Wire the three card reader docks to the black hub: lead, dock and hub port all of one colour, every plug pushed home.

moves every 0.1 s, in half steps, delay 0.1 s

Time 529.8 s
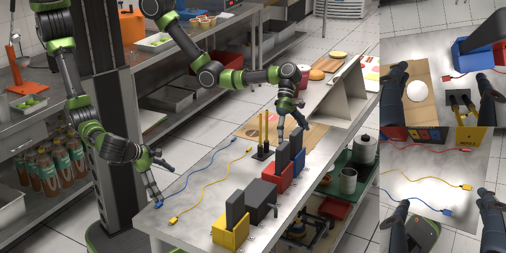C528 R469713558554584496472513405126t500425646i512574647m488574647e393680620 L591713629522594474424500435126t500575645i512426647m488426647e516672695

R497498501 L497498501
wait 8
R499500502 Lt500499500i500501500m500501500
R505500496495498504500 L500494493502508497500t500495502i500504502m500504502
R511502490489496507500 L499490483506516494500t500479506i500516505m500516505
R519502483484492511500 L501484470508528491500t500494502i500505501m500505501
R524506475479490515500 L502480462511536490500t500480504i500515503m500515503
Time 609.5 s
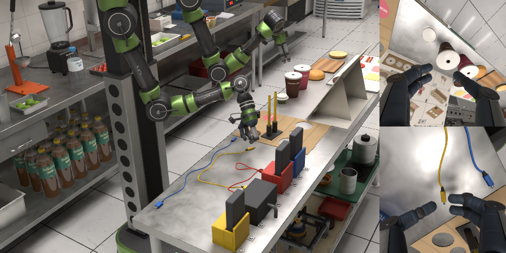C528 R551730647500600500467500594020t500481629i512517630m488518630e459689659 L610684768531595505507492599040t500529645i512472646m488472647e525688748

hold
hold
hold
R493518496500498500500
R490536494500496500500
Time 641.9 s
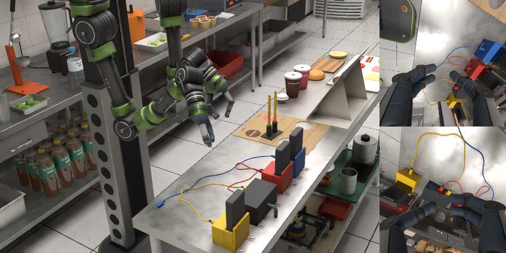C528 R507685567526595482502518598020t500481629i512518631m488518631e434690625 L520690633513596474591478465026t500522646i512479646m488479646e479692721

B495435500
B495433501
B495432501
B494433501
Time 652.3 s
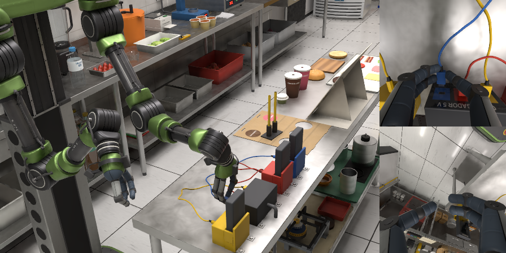C528 R449685497526595482502518598020t500481629i512518631m488518631e374690553 L519728554494600495566508575010t500512644i512487646m488483646e454674610

hold
hold
L505498496
L511500493
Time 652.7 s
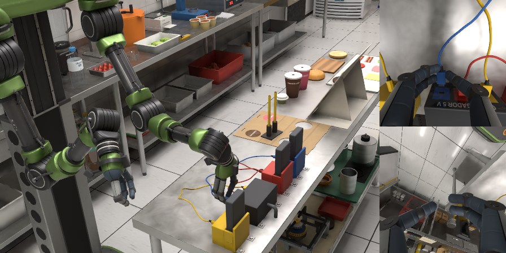C528 R449685497526595482502518598020t500481629i512518631m488518631e374690553 L519728554494600494566508575010t500512644i512487646m488483646e454673610

L519498488
L521498485
L520498486
L516498489
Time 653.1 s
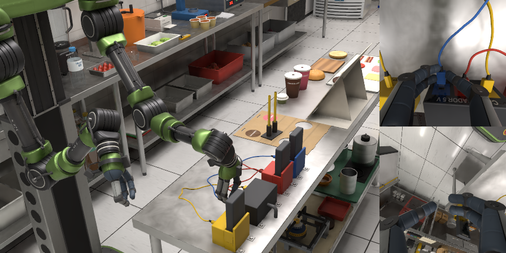C528 R449685497526595482502518598020t500481629i512518631m488518631e374690553 L522728552494600495566508575010t500512644i512487646m488483646e457671608

hold
hold
L504498498
hold
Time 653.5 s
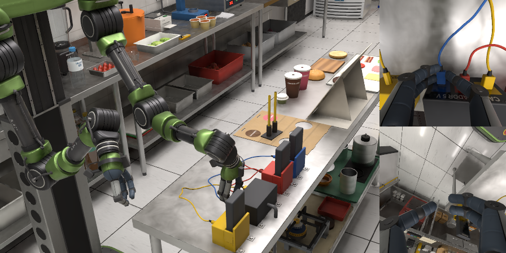C528 R449685497526595482502518598020t500481629i512518631m488518631e374690553 L524728551494600495566508575010t500512644i512487646m488483646e458669606

hold
hold
L508496495t500486494i500511496m500513496
L512496491t500478488i500517492m500520492
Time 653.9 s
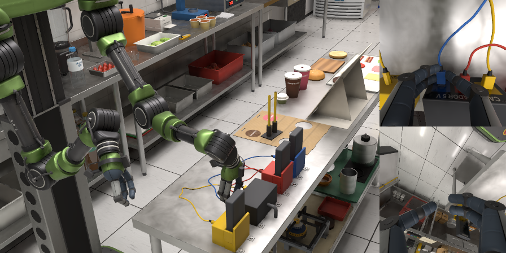C528 R449685497526595482502518598020t500481629i512518631m488518631e374690553 L524728551494600495566508575010t500512644i512487646m488483646e459669606

L516496489t500475486i500520491m500522491
L520498486
L522498483
L525496482
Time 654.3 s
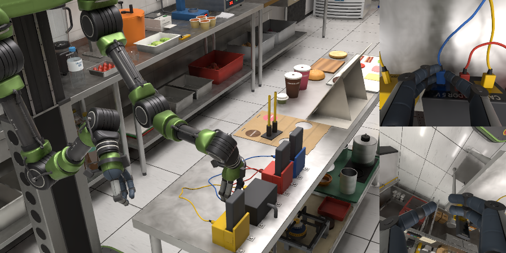C528 R449685497526595482502518598020t500481629i512518631m488518631e375690553 L524728551493600495566508575009t500511644i512487646m488483646e460667605

hold
L517498487
hold
hold
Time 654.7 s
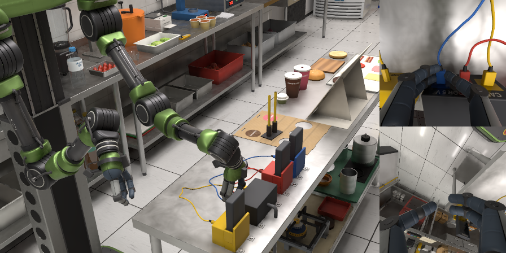C528 R448685497526595482502518598020t500481629i512518631m488518631e375690553 L525728550492600496566508575009t500511644i512487646m488483646e461665603

hold
L510498492
L504498498
L500498500
L497498501
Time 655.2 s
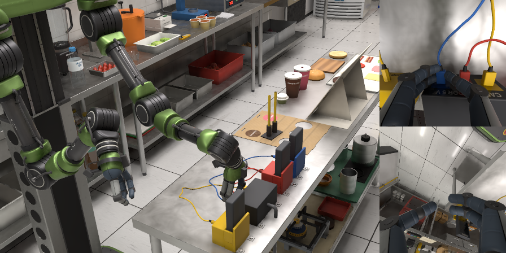C528 R449685497526595482502518598020t500481629i512518631m488518631e375690553 L525728550493600495566508575009t500511644i512487646m488483646e461666604

L497498501
hold
hold
hold
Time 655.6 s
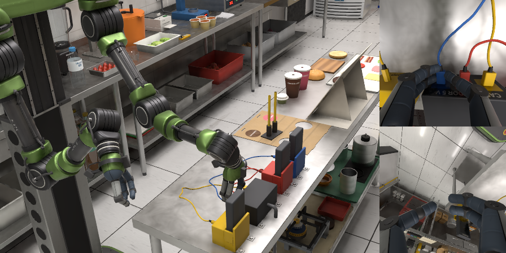C528 R449685497526595482502518598020t500481629i512518631m488518631e375690553 L525728550493600495566508575008t500511644i512487646m488483647e460668605

Li500519491
Lt500484492i500513494m500516493
L499498497t500499499i500501499m500505498
L501496498t500510502i500493501m500497500
L500486500t500511502i500491501m500496500
L501472503t500511502i500491501m500496500
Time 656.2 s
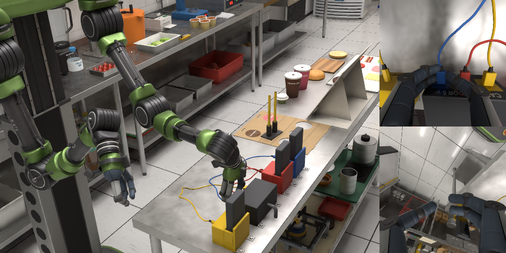C528 R449685497526595482502518598020t500481629i512518631m488518631e374690553 L525728550494600495566508575013t500514644i512486646m488482647e460668605

L499458513499498497500t500505500i500493500
L497450528499496495500t500504500m500496500
L498446557496490488500t500507500i500493500m500492500
L504448584495484481500
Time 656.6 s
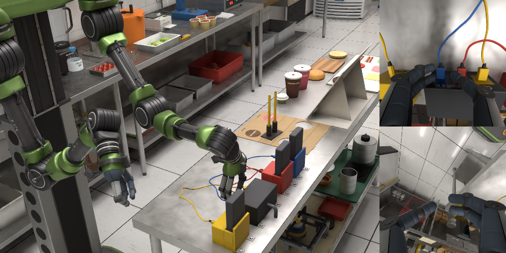C528 R449685497526595482502518598020t500481629i512518631m488518631e374690553 L526722551495600494566508575029t500524645i512477646m488478647e459669606

L512456609492478474500
L517464627491474472500
L524474635491472472500
L526480639492472474500
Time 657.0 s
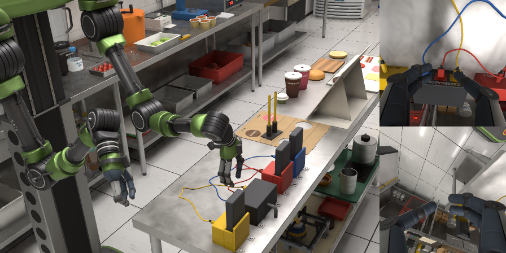C528 R449685497526595482502518598020t500481629i512518631m488518631e374690553 L527715566508599490558503581041t500530646i512471647m488471647e453678617

L528484640493474477500
L531488640493474480500
L533492641496476484500
L534494639497476486500
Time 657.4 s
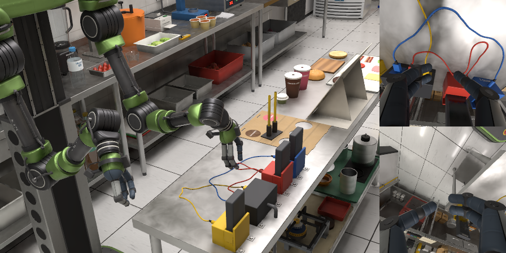C528 R449685497526595482502518598020t500481629i512518631m488518631e374690553 L532712588523597488546500589042t500530646i512471647m488471647e447685630

L535496640499476490500
L536498638500476493500
L536500638500476496500
L536500638502476497500
